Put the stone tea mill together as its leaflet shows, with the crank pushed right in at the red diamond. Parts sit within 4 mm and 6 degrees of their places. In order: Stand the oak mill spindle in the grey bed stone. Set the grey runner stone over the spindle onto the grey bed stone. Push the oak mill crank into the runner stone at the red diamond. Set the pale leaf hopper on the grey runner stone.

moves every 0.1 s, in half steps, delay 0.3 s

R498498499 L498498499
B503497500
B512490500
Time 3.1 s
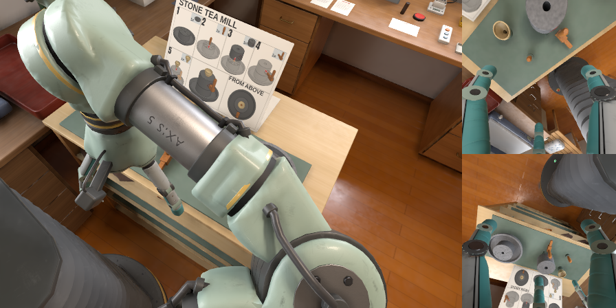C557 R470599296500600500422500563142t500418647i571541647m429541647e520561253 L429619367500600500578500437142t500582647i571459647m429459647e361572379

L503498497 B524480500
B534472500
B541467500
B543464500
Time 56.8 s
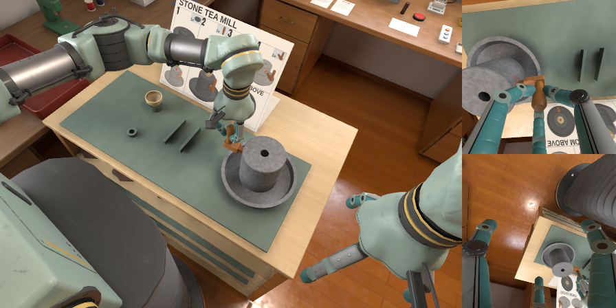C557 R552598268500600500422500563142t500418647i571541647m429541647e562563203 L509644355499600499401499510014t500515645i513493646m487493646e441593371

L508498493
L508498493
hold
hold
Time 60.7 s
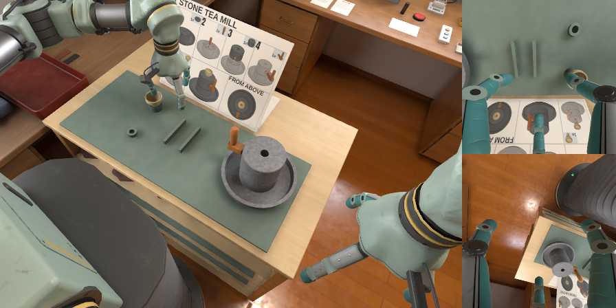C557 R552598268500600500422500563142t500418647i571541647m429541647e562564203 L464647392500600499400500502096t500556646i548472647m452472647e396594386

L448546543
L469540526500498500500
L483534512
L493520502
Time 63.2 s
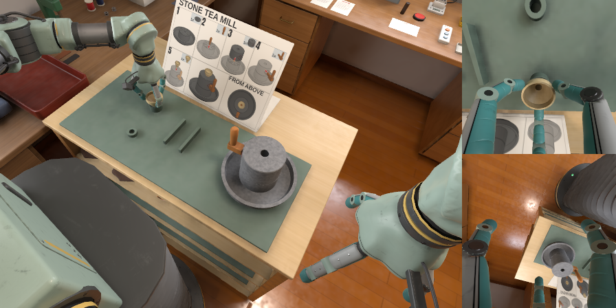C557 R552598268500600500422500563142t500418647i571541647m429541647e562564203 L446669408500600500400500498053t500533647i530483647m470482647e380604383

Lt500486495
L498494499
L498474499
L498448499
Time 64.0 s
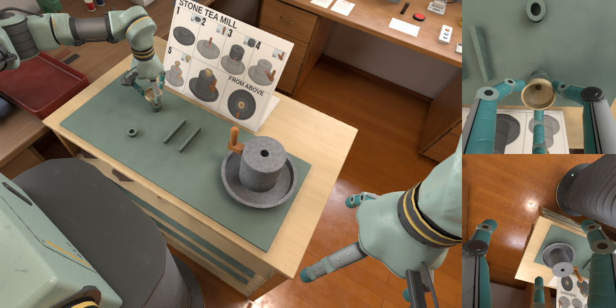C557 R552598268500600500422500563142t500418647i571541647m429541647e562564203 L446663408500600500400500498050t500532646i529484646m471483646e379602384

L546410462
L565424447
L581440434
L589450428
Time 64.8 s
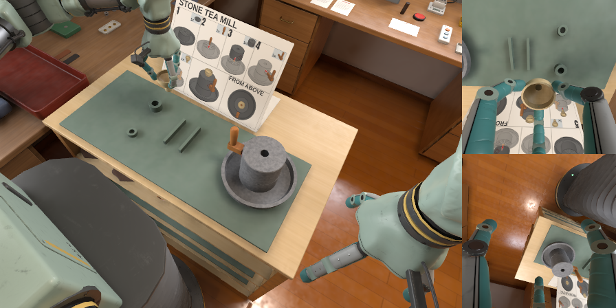C557 R552598268500600500422500563142t500418647i571541647m429541647e562564203 L464634394500600500400500498050t500532646i529484646m471483646e393587387

L596464423
L596464423
L596464423
L596464423
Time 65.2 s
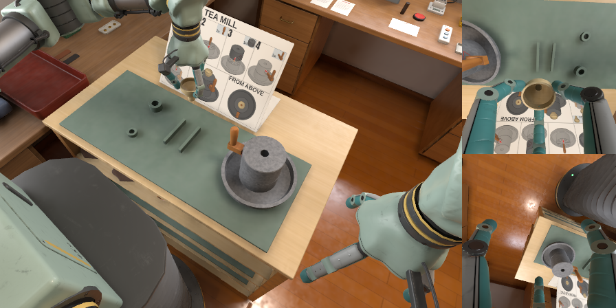C557 R552598268500600500422500563142t500418647i571541647m429541647e562564203 L483627379499600500400499498050t500532646i529483646m471484646e412583385

L594462422
L594464422
L594464422
L593470423
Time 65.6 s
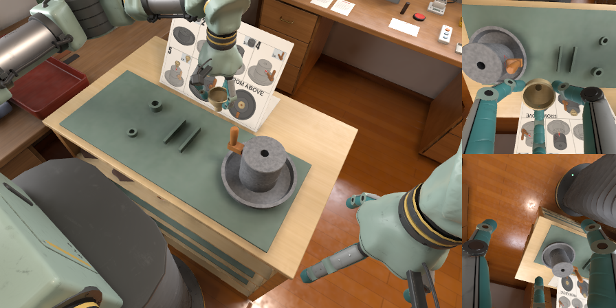C557 R552598268500600500422500563142t500418647i571541647m429541647e562564203 L499622367499600500400499498050t500532646i529483646m471484646e432578377

L587482427
L578498435
L557526451i482511493m518511493
L535550469
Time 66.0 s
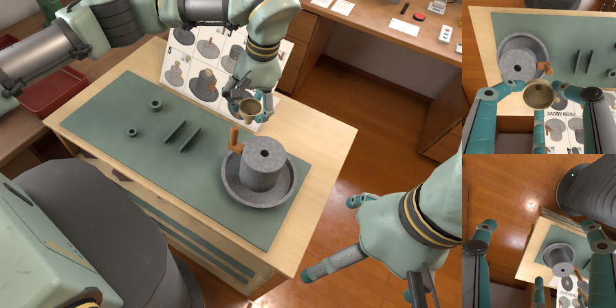C557 R552598268500600500422500563142t500418647i571541647m429541647e562564203 L520615351499600500400499498050t500532646i529483646m471484646e450572364

L513566487
L503568497
L497558500e500552497
L496544499501500498500
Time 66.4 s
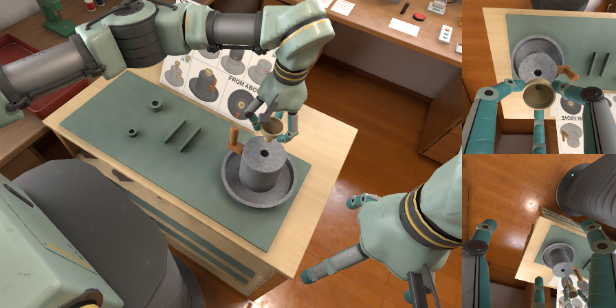C557 R552598268500600500422500563142t500418647i571541647m429541647e562564203 L531620343499600500400499498050t500532646i529483646m471484646e462574353

L497524497
hold
hold
hold
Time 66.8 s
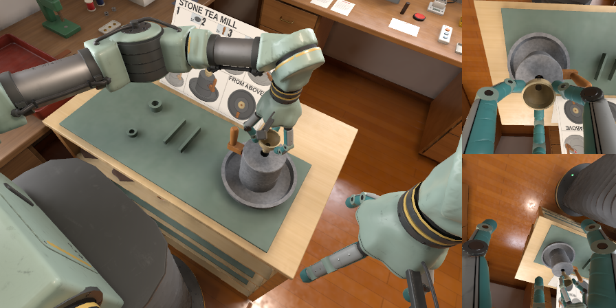C557 R552598268500600500422500563142t500418647i571541647m429541647e562564203 L531632342500600500400500498050t500532646i529484646m471484646e462583353

hold
hold
L494496501
L493496502
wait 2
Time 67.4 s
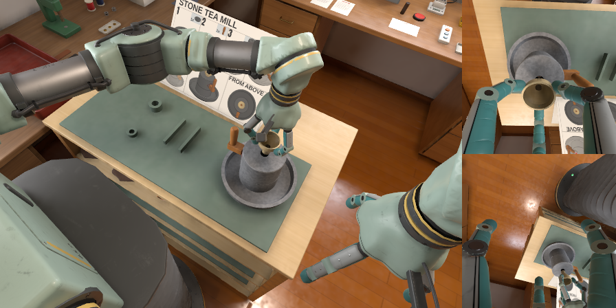C557 R552598268500600500422500563142t500418647i571541647m429541647e562564203 L532633342500600500400500498050t500532646i529484646m471484646e462584353

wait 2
L496502499
L497506497
L496510499
L496508499
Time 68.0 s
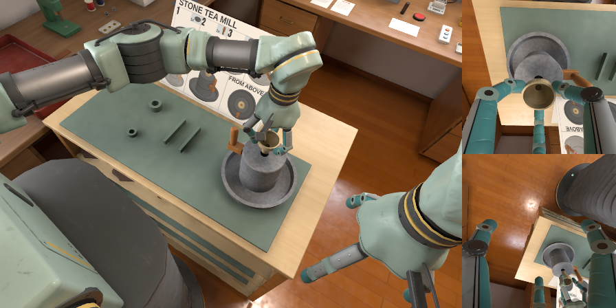C557 R552598268500600500422500563142t500418647i571541647m429541647e562564203 L531633343500600500400500498050t500532646i529484646m471484646e462584353

L496508499
L496510499
L496510499
L496510499
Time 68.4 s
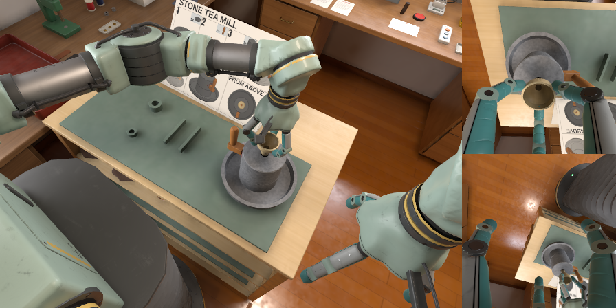C557 R552598268500600500422500563142t500418647i571541647m429541647e562564203 L531635342500600500400500498050t500532646i529484646m471484646e462585353

L496508499
L496510499
L497510500
L497510500
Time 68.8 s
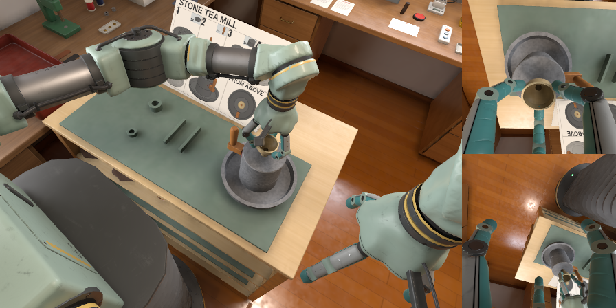C557 R552598268500600500422500563142t500418647i571541647m429541647e562564203 L531637342500600500400500498050t500532646i529484646m471484646e461587353

L496508499
L496508499
L496506499
hold
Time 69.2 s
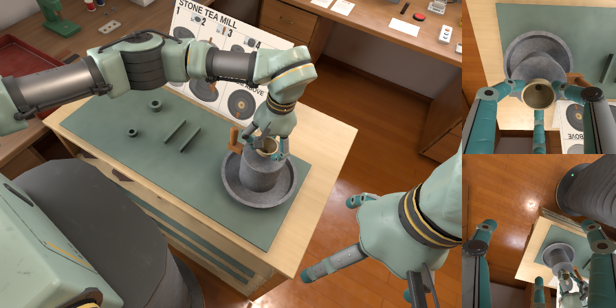C557 R552598268500600500422500563142t500418647i571541647m429541647e562564203 L531639342500600500400500498050t500532646i529484646m471483646e461588353

hold
L496498499t500493498i491505497m509506497
Lt500501500i499500500m501500500
L496496499t500502500i501499500m499499500
Lt500503500i502499500m498499500
Lt500503500i503498500m497498500
Lt500508500i507496500m493496500
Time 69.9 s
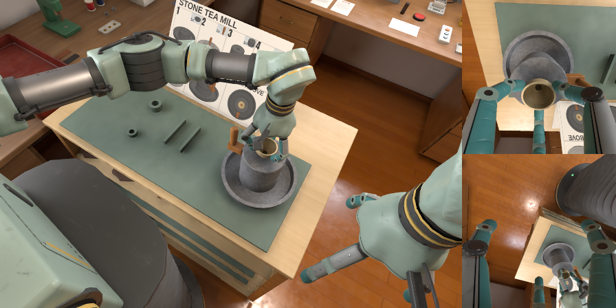C557 R552598268500600500422500563142t500418647i571541647m429541647e562564203 L531640342500600500400500498050t500532646i529483646m471483646e461589353

Lt500510500i508495500m491495500
Lm493496500
hold
L498494499
L498478499
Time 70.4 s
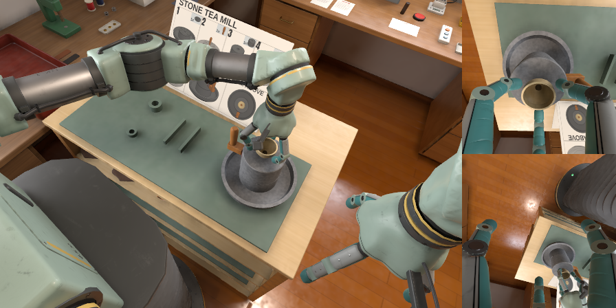C557 R552598268500600500422500563142t500418647i571541647m429541647e562564203 L531640342500600500400500498066t500541646i536479646m464479646e461589353

L497458497
L489434491
L482418481
L471420459
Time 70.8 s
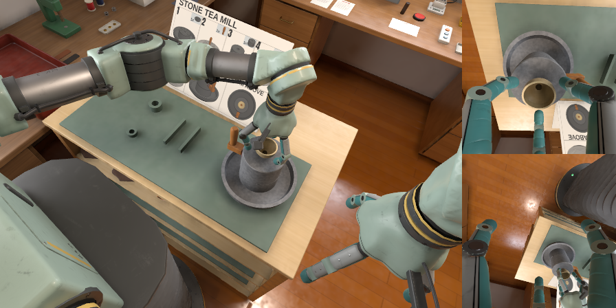C557 R552598268500600500422500563142t500418647i571541647m429541647e562564203 L531640342500600500400500498074t500545646i539477646m461477646e461588353

L461432440
L456450434
L459462439
L468474454
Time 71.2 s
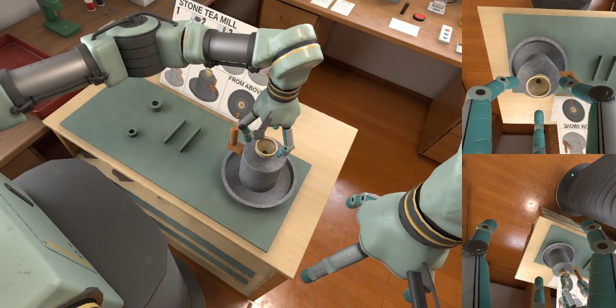C557 R552598268500600500422500563142t500418647i571541647m429541647e562564203 L529626339500600500400500498075t500545646i539477646m460477646e461580354

L476482466
L484490482
hold
hold
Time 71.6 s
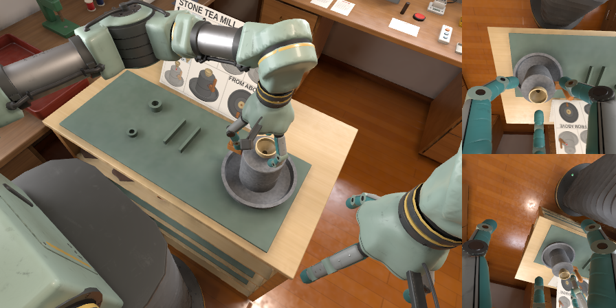C557 R552598268500600500422500563142t500418647i571541647m429541647e562564203 L523619328500600501400500498075t500545646i539477646m460477646e460577356

hold
hold
hold
L498498499
L500498497
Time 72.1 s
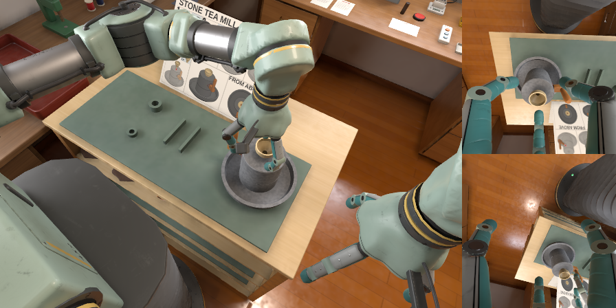C557 R552598268500600500422500563142t500418647i571541647m429541647e562564203 L521618325500600500400500498075t500545646i539477646m460477646e460576356

hold
hold
hold
hold
hold
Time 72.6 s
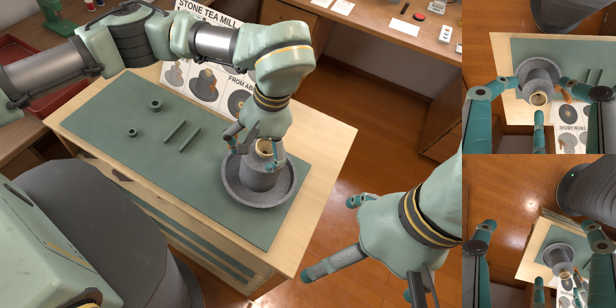C557 R552598268500600500422500563142t500418647i571541647m429541647e562564203 L521618325500600500400500498075t500545646i539477646m460477646e460576355

hold
hold
hold
hold
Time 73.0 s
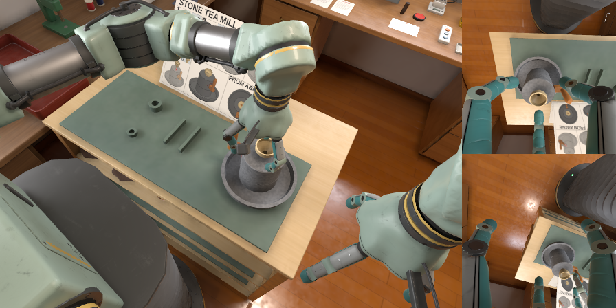C557 R552598268500600500422500563142t500418647i571541647m429541647e562564203 L521618325500600500400500498075t500545646i539477646m460477646e460576355

hold
hold
hold
hold
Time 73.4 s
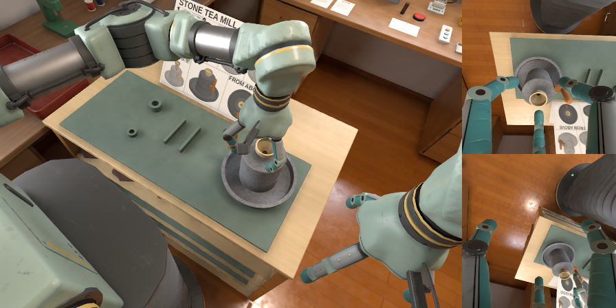C557 R552598268500600500422500563142t500418647i571541647m429541647e562564203 L521618325500600500400500498075t500545646i539477646m460477646e460576355

done
